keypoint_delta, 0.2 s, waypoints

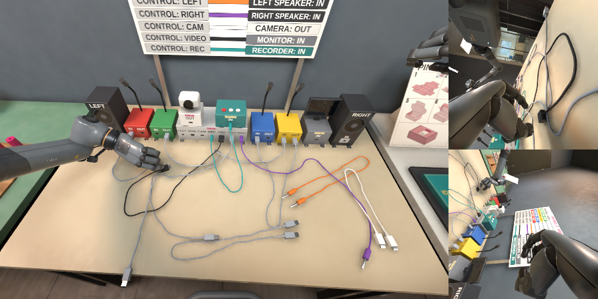R 408 207 400, 4 69 72, -91 -26 31, 8, tips 17 29 107, 25 64 108, 6 44 75, -13 41 66. L -223 547 408, 60 72 34, -67 23 71, 17, tips 17 -23 124, 26 -69 125, 6 -44 75, -13 -40 67. Base. Head 0 50. Camera 601, 0 77 64, 100 0 0

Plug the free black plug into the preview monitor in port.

R500501499504500501496497503t500500501i500499501m500500500r500500499 L504520499498500503504498496t500500500i500500500m500500500r500500500 B500500500
